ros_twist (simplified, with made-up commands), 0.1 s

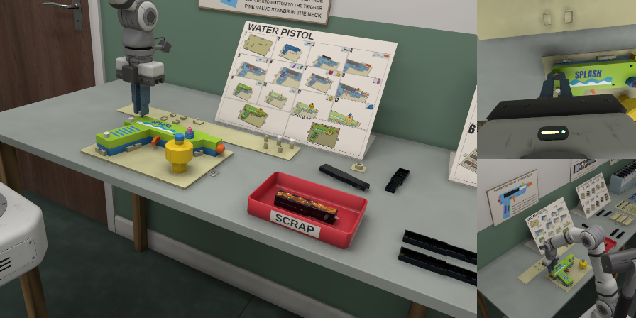R 509 25 59, 0 0 -100, 12 -99 0, 12. Base. Camera -129 -692 397, 75 49 -44, 57 -82 8

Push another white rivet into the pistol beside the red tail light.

twist: {linear: {x: 0.000, y: 0.000, z: 0.000}, angular: {x: 0.00, y: 0.00, z: 0.00}}
gripper: {position: 0.000}
cmd_vel: {linear: {x: 0.000, y: 0.000}, angular: {z: 0.00}}
